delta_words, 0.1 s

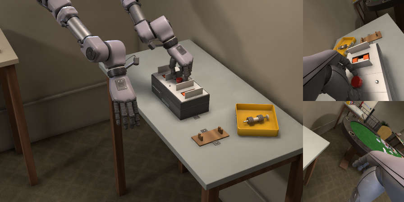R -99 958 1374, 0 100 0, 35 0 -94, 96, tips 15 -12 123, 26 105 124, 5 106 125, -16 106 122, -40 102 103. L 92 1020 1709, -1 100 1, -80 -1 60, 18, tips 15 -23 124, 22 -69 125, 5 -43 74, -11 -40 66, -27 -38 59. Base. Camera 1124, -1 55 84, 100 2 0

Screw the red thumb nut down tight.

R right 0 L left 2 ccw 31 open 1t500500500i500500501m500500500r500500500l500500500 B500500500
